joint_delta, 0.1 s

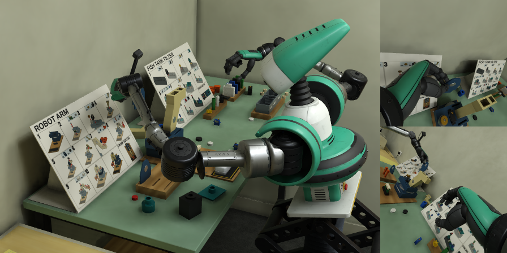R joints 117 112 -85 109 144 -56 -53, 452 -413 235, 44 37 -82, 62 53 57, 45, tips 15 17 124, 24 77 125, 6 77 125, -10 40 66, -22 39 60. L joints 103 39 -67 82 97 -50 57, 667 27 274, -7 -82 -57, -100 6 3, 0, tips 15 -39 124, 24 -54 125, 6 -54 125, -10 -42 56, -22 -42 51. Torso joints 146. Base. Camera -185 1503 910, 36 -84 -41, -92 -40 2

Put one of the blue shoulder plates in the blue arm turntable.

R500500499500501501499501t500500500i500500500r500500500l500500500 L486462463524416560587499t501488495i498505498m499506497r500500500l500500500 B500500500
